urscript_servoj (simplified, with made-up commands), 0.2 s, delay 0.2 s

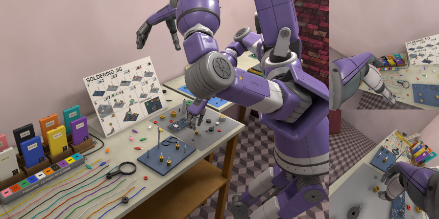R joints 99 76 -119 128 50 -25 13, 338 -191 50, 0 0 -100, 57 82 0, 28, tips 15 25 124, 24 68 125, 6 69 125, -10 41 66. L joints 137 34 -63 98 -97 111 -120, 464 111 541, 0 0 -100, -100 0 0, 96, tips 15 12 123, 21 -106 124, 4 -106 125, -13 -107 122. Torso joints 466. Base. Camera 281 1041 877, 14 -84 -52, -98 -19 3
right: servoj([1.7318, 1.3196, -2.0701, 2.2358, 0.8777, -0.4293, 0.2297])
right: rq_move(180)
right: set_thumb([0.015, 0.025, 0.124])
right: set_index([0.024, 0.068, 0.125])
right: set_middle([0.006, 0.069, 0.125])
right: set_ring([-0.010, 0.041, 0.066])
left: servoj([2.3970, 0.5996, -1.1076, 1.7148, -1.6920, 1.9332, -2.0859])
left: rq_move(0)
left: set_thumb([0.015, 0.012, 0.123])
left: set_index([0.021, -0.106, 0.124])
left: set_middle([0.004, -0.106, 0.125])
left: set_ring([-0.013, -0.107, 0.122])
set_torso([0.466])
set_base([0.000, 0.000, 0.0000])

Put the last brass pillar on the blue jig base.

right: servoj([1.6232, 1.2750, -2.0395, 2.1899, 0.7375, -0.3966, 0.3325])
right: rq_move(200)
right: set_thumb([0.015, 0.030, 0.124])
right: set_index([0.024, 0.063, 0.125])
right: set_middle([0.006, 0.064, 0.125])
